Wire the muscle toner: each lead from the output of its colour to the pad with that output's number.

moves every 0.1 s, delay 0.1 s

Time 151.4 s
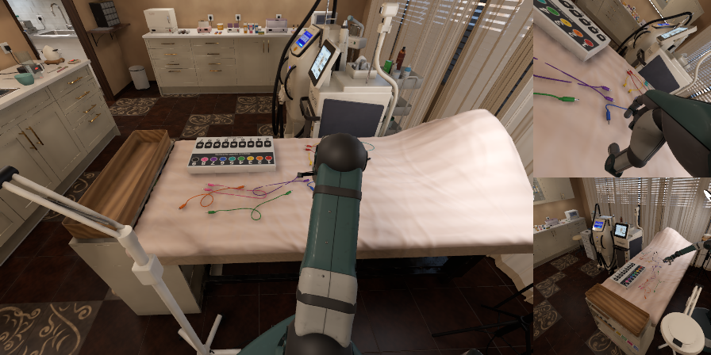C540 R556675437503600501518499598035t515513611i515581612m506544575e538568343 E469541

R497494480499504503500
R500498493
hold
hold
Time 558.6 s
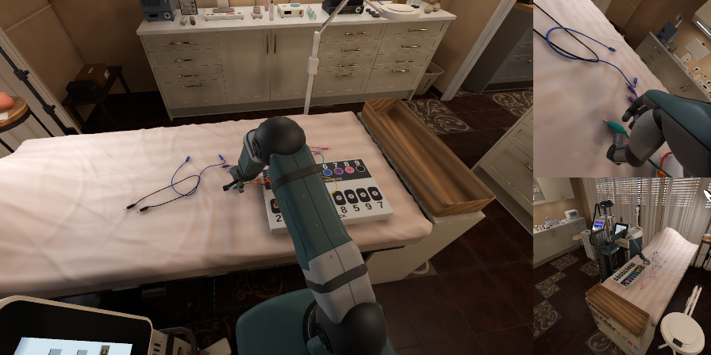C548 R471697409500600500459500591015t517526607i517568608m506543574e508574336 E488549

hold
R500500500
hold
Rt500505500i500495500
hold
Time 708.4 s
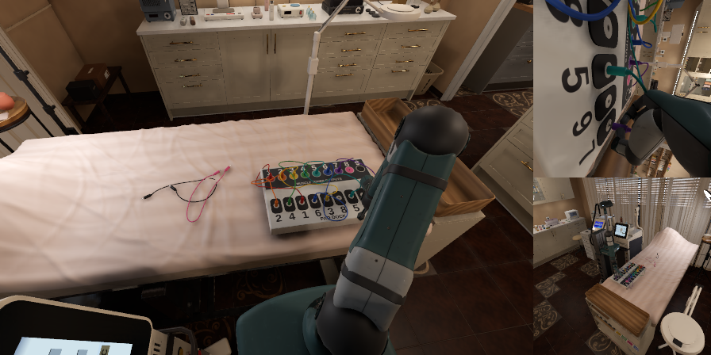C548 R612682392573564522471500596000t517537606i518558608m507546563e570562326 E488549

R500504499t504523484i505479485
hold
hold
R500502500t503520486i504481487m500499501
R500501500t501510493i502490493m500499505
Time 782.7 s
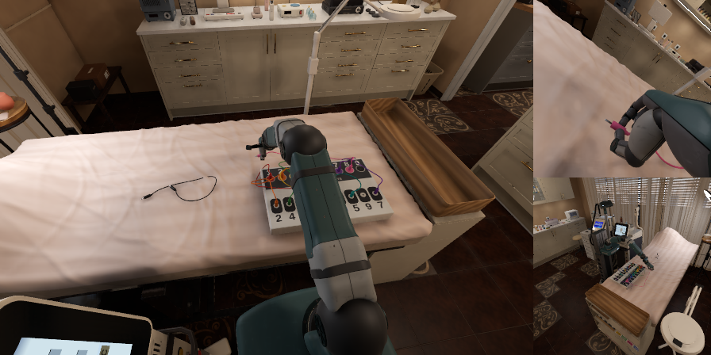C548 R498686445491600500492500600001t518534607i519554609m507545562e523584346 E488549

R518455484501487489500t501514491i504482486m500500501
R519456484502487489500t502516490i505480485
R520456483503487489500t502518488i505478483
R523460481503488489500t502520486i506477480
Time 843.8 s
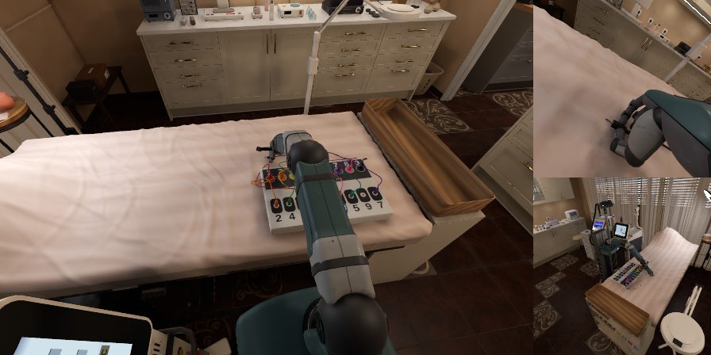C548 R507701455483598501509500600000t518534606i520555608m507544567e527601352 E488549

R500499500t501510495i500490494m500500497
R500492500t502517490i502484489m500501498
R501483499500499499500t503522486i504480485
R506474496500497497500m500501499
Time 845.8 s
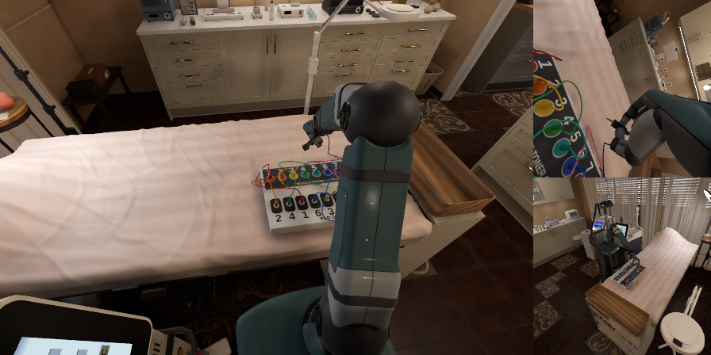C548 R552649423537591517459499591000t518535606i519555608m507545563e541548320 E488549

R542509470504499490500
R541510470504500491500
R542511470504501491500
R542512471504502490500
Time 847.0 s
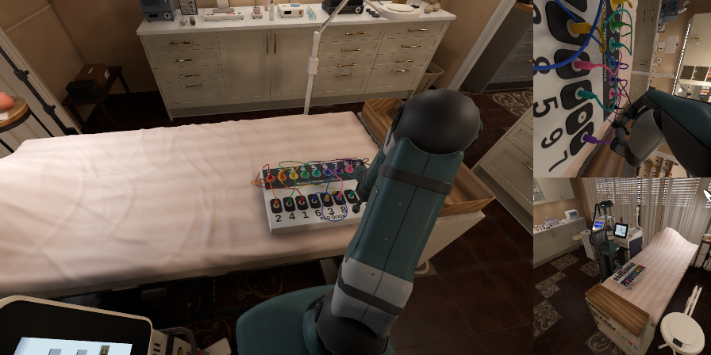C548 R601669390571565526465500594000t518535606i519555608m507545563e560550317 E488549

R504518498501501499500
R501510499
hold
hold
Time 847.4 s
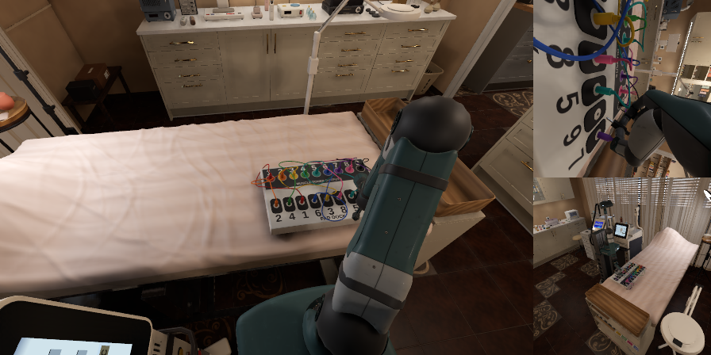C548 R603675389572564526466500594000t518535606i519555608m507545563e564555322 E488549

R501506501
R502513503
R502514504499500501500t502523485i505478483
R503510505
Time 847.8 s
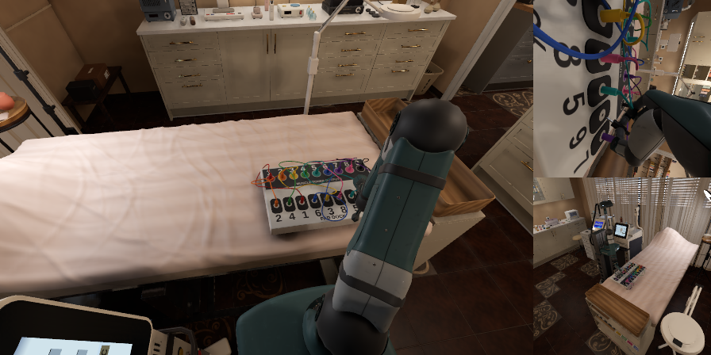C548 R603679390572565526466500594000t518535606i519555608m507545563e565558325 E488549

R503507504500500500500
R502505504
hold
hold
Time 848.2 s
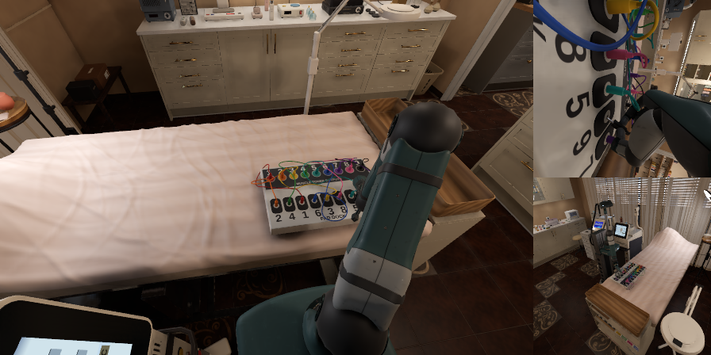C548 R604681392572565525466500594000t517536606i519555609m507545563e566560327 E488549

R500501500
hold
hold
R501500500
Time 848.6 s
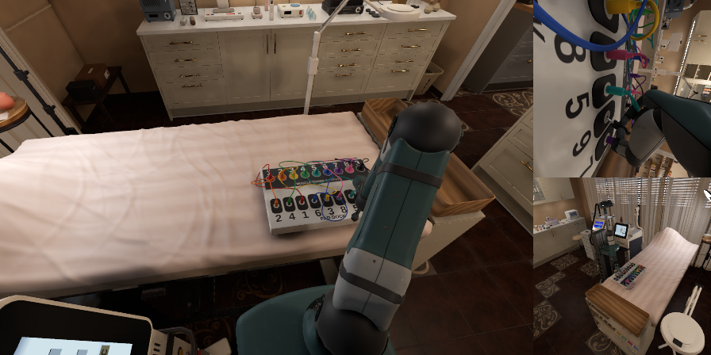C548 R604681392572565526466500594000t517536606i519555609m507545563e566560327 E488549

R501499501
R500499502
R500500503
R500502502
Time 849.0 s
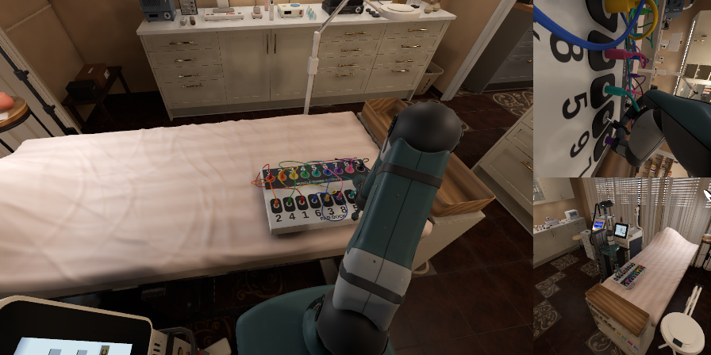C548 R604681392572565526466500594000t517536606i519555609m507545563e566560326 E488549

hold
R500503500
hold
R499503499
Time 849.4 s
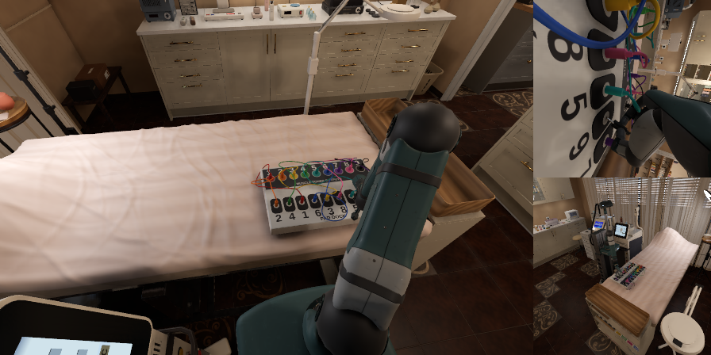C548 R604681393572565526466500594000t516536606i519555609m507545563e566561327 E488549

hold
hold
hold
hold
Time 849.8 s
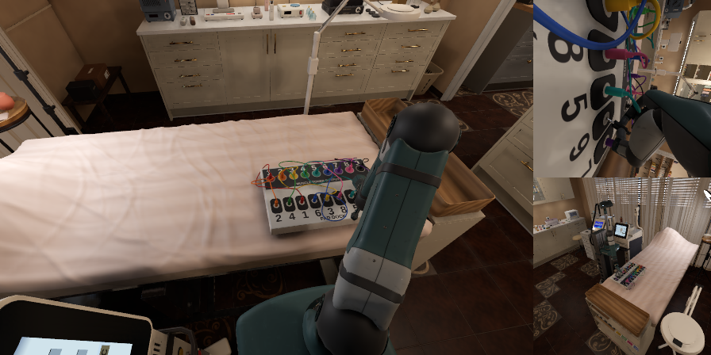C548 R604681393572565526466500594000t516536606i519555609m507545563e566561327 E488549

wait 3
R499501498
R499501497
R500500498
R500501499
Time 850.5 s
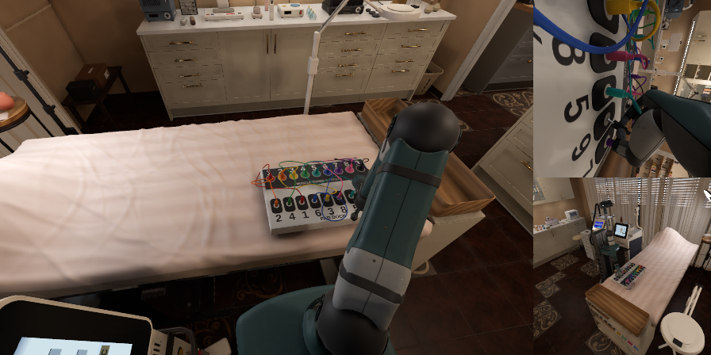C548 R604681392572565526466500594000t516536606i519555609m507545563e566561327 E488549

R500501499
hold
hold
hold
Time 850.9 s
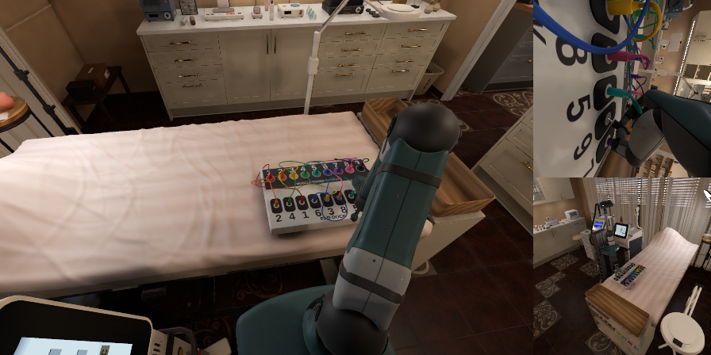C548 R604682392572565526466500594000t517536606i519555609m507545563e566561327 E488549

hold
hold
Rt504522486i505478483m500500499
R500501499t503518489i504481487
R498500498t502514492i503485490
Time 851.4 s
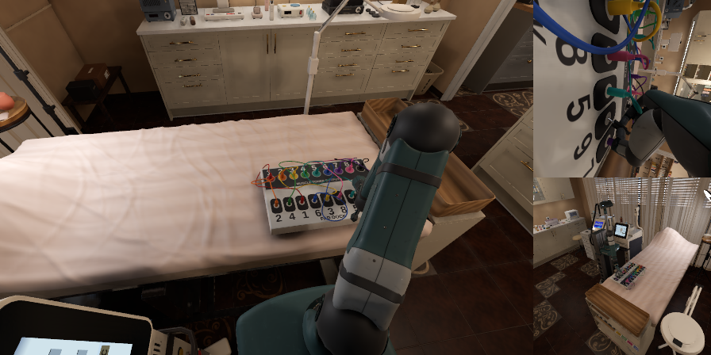C548 R604682392572565526466500594000t517536606i519555609m507545563e566561327 E488549

R495500497500499500500t502510495i503488493
R493499497t502509496i502489494
R493499497500499499500t501508497i502491495
R493500497500499499500t501507497
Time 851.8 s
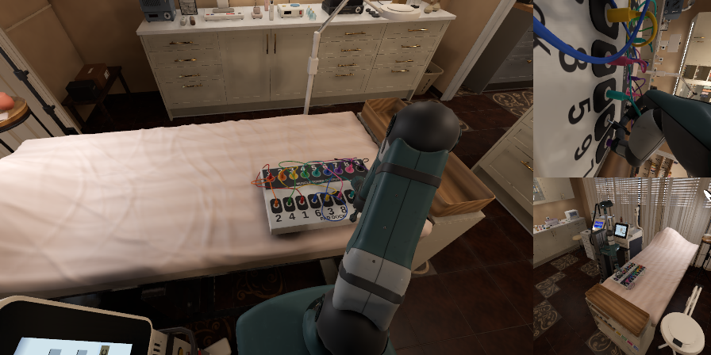C548 R602681391572565527465500594000t517535607i518555609m507545562e565560327 E488549

R493500497500499500500t501506497i502492496
R495500497i501493496
Rt501506497
hold
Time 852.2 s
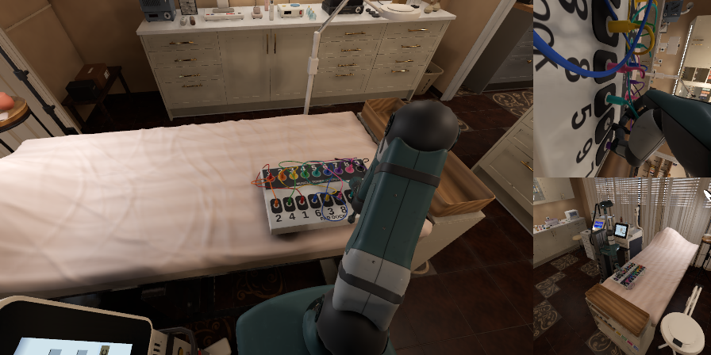C548 R600681390571564528464500593001t517535607i518556610m507545562e565559326 E488549

Rt501505498
Rm500500501
hold
Rt501507496i502491495m500499502
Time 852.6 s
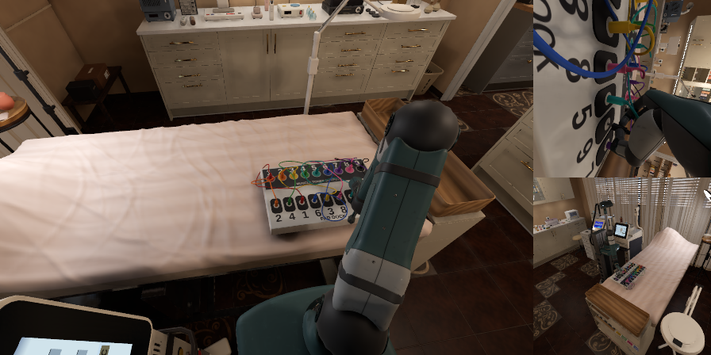C548 R600681390571564528464500593001t517534607i518556610m507545563e565559326 E488549

R498501499t502515492i503485490m500499502
R496501499500499500500t503522486i505479484
R496503499t503524484i505476481
R498504499m500501499
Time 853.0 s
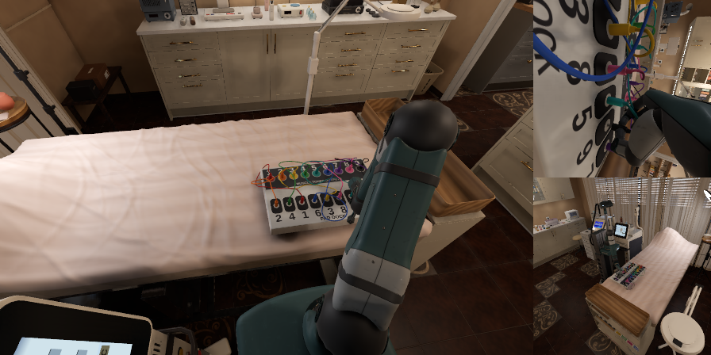C548 R599681390571564528464499593000t517535607i518556610m507544565e564560327 E488549

R499505499
R499506498t505524484m500501498
R499506498
hold
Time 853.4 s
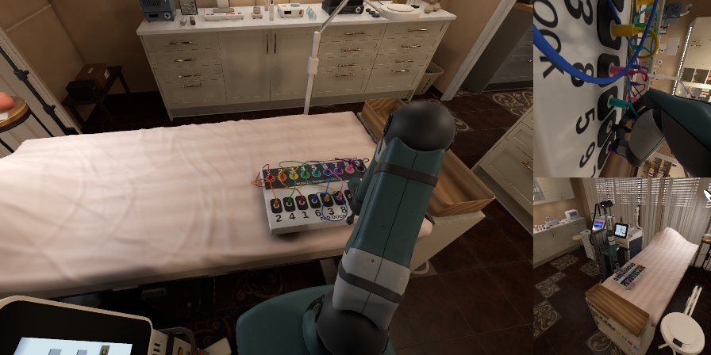C548 R599682390571564528464499593000t516535607i518556610m507545563e564560327 E488549

R499504498
hold
hold
R500503499
R500502500500500500500t504518489i504482486m500499502
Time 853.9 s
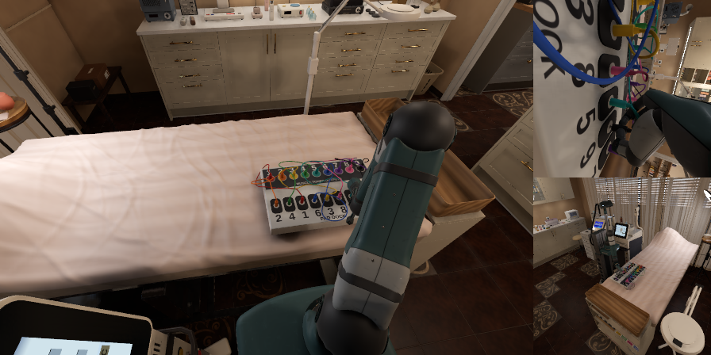C548 R599682391571564528464499593000t516536607i518556610m507545563e565561328 E488549

R500501500t502505496i501496494m500498507
R500500500500500501500t502496500i499507497m499500508
R501498500498503504500t502494501i499508498m499500510
R503495500497505509500t501493502i499508500m500499506
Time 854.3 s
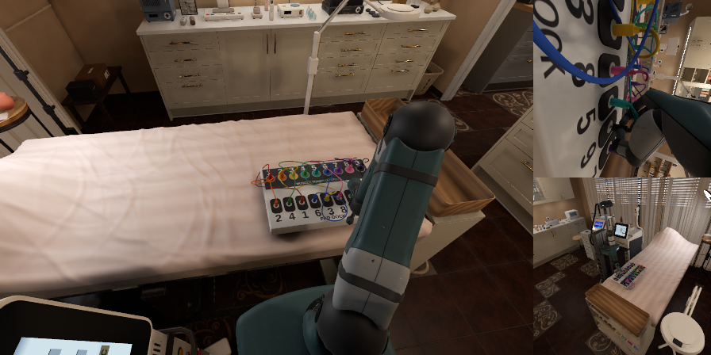C548 R599682390571565528464499593001t517535606i518558608m507544568e564561328 E488549

R504494500496507512500t500496500i499504500m500500504
R504493501496509513500t500499499i500501500m500500502
R504493501496510514500i500499500
R503493501497511514500
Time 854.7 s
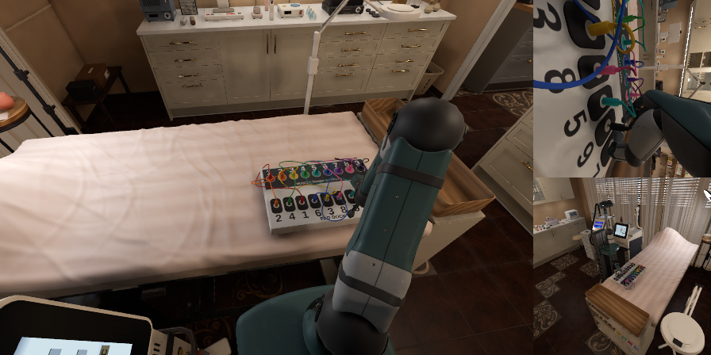C548 R600681390562576518474499596010t518529607i518565607m506543575e564556323 E488549

R503495501497511514500
R503496501498512514500
R502497501499512513500
R501498500499512512500
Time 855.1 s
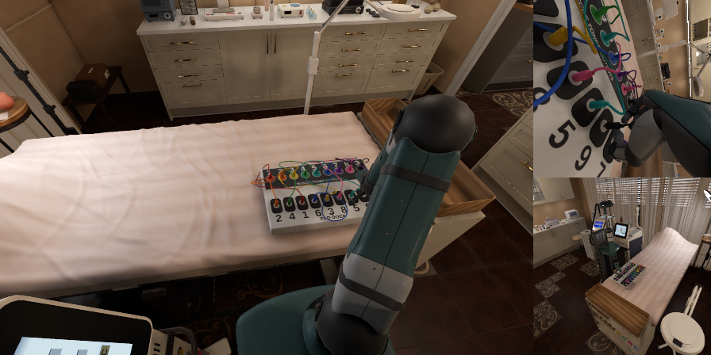C548 R601679390547588505490499600009t518529606i518564608m506543575e564554320 E488549

R501499500500513512500m500501500
R501499500501514512500
R500499499501514512500
R500499500501514511500
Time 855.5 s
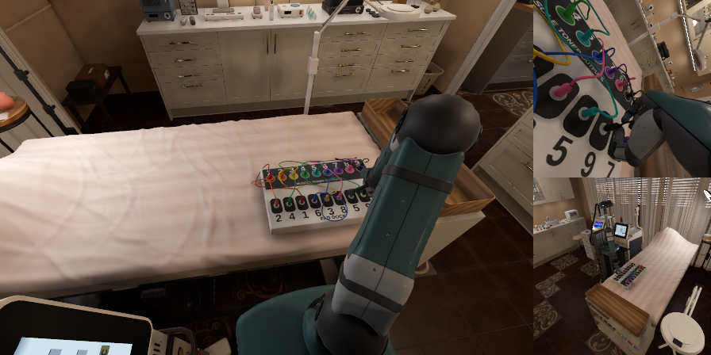C548 R600678389530595498510499600010t518529606i518564608m506544575e564553319 E488549

R500500500502514511500
R500500500502514510500
R501500499503513509500
R501500499504513509500
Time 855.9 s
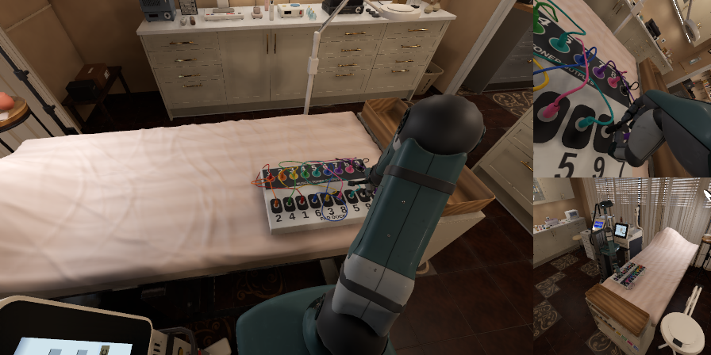C548 R600678389513599496530500595010t518529606i518564608m506544575e565553319 E488549

R501500500503512508500
R501499500502509506500
R500499500502505503500
R500499500501502501500
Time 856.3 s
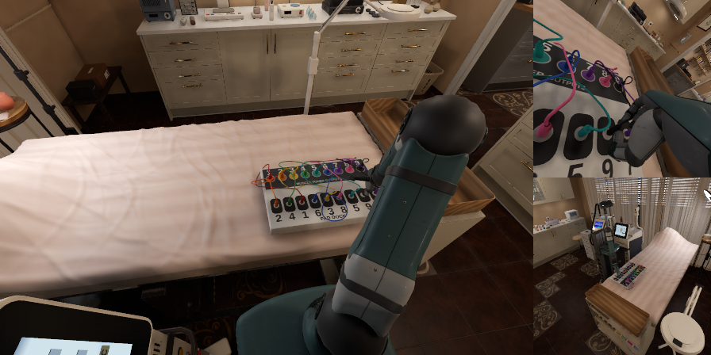C548 R599678389501600499546500589009t518529606i518564608m506544575e565553318 E488549

hold
R501500500m500500499
Rt500505500i501495500
hold
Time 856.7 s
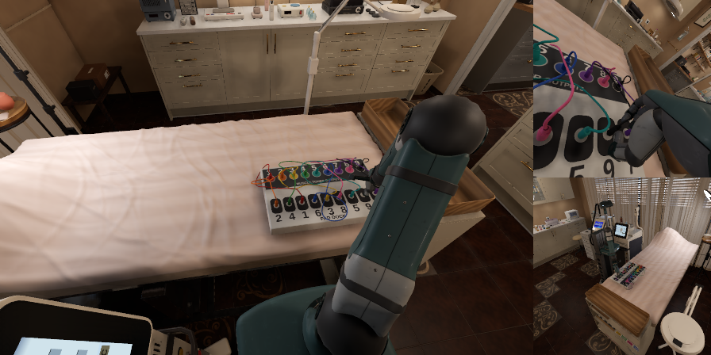C548 R599678389500600500547500588009t518530606i518564608m506544574e565553318 E488549

R500499500i501495500
Ri500495500
R499500500t500501500i500495500
R499501500t500502500i500495500
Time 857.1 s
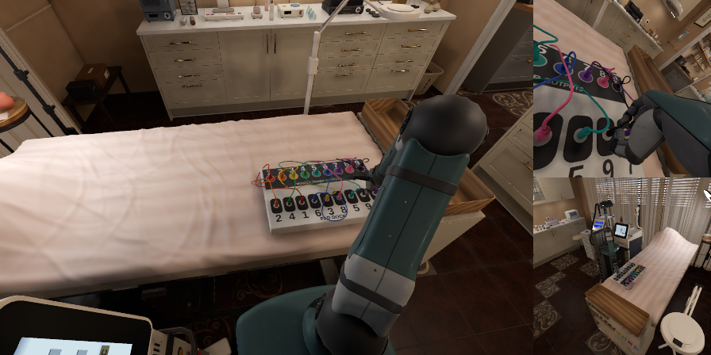C548 R599678389500600500548500588001t518534606i519558608m506544574e565553318 E488549

R500502500t500503500i501495500
R500503500t500503500i501495499
R500503500t500498500i501495499
R500504500i500497499
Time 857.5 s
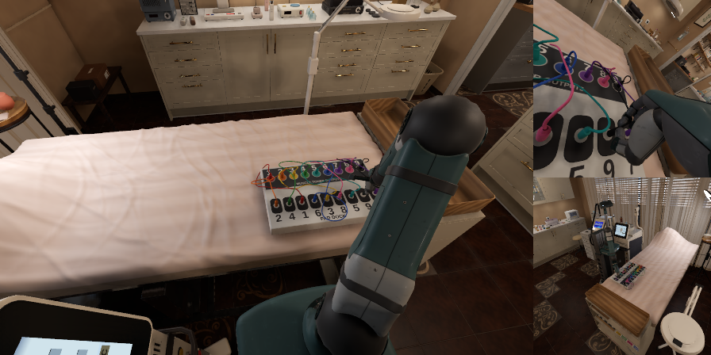C548 R599678390500600500547500588000t518536606i519553608m506544574e565553319 E488549

R500505500t500503498i500496498m500500499
R500506500
R500506499t501505499i501497498m500500498
R500508499t501505498i501496497
